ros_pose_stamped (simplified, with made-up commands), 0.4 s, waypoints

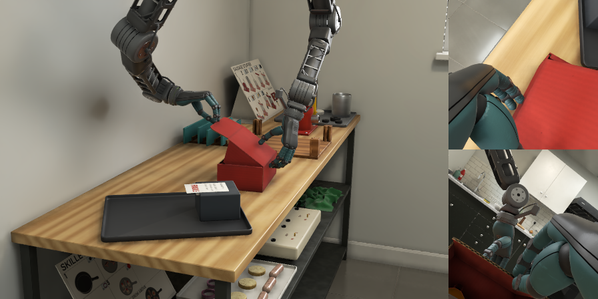R -148 31 199, 56 24 -80, 71 35 61, 0, tips 15 39 124, 21 50 123, 4 48 120, -12 53 120. L 1 116 98, -70 -23 -68, -71 28 64, 77, tips 15 -1 124, 20 -94 125, 4 -92 125, -13 -93 122. Base. Camera 1115 -1362 589, -64 73 -25, 75 66 1
right_pose: {position: {x: -0.1485, y: 0.0306, z: 0.1992}, orientation: {x: 0.505, y: 0.801, z: 0.264, w: 0.181}}
right_gripper: {position: 0.0000}
right_thumb: {thumb_x: 0.0146, thumb_y: 0.0390, thumb_z: 0.1245}
right_index: {index_x: 0.0207, index_y: 0.0504, index_z: 0.1229}
right_middle: {middle_x: 0.0042, middle_y: 0.0477, middle_z: 0.1202}
right_ring: {ring_x: -0.0125, ring_y: 0.0525, ring_z: 0.1198}
left_pose: {position: {x: 0.0005, y: 0.1159, z: 0.0976}, orientation: {x: 0.582, y: -0.707, z: -0.145, w: 0.375}}
left_gripper: {position: 0.0769}
left_thumb: {thumb_x: 0.0148, thumb_y: -0.0012, thumb_z: 0.1240}
left_index: {index_x: 0.0201, index_y: -0.0940, index_z: 0.1252}
left_middle: {middle_x: 0.0039, middle_y: -0.0923, middle_z: 0.1251}
left_ring: {ring_x: -0.0127, ring_y: -0.0928, ring_z: 0.1218}
base: {forward: 0.0000, left: 0.0000, turn_left: 0.000}

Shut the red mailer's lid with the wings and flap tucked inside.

right_pose: {position: {x: -0.1442, y: 0.0309, z: 0.1747}, orientation: {x: 0.503, y: 0.795, z: 0.279, w: 0.192}}
right_thumb: {thumb_x: 0.0167, thumb_y: 0.0486, thumb_z: 0.1210}
right_index: {index_x: 0.0208, index_y: 0.0473, index_z: 0.1220}
right_middle: {middle_x: 0.0047, middle_y: 0.0614, middle_z: 0.1272}
right_ring: {ring_x: -0.0124, ring_y: 0.0529, ring_z: 0.1203}
left_pose: {position: {x: -0.0011, y: 0.1151, z: 0.0974}, orientation: {x: 0.580, y: -0.707, z: -0.147, w: 0.378}}
left_gripper: {position: 0.0753}
left_thumb: {thumb_x: 0.0148, thumb_y: -0.0010, thumb_z: 0.1239}
left_index: {index_x: 0.0223, index_y: -0.0909, index_z: 0.1256}
left_middle: {middle_x: 0.0037, middle_y: -0.0921, middle_z: 0.1248}
left_ring: {ring_x: -0.0126, ring_y: -0.0930, ring_z: 0.1218}
base: {forward: 0.0000, left: -0.0001, turn_left: 0.000}
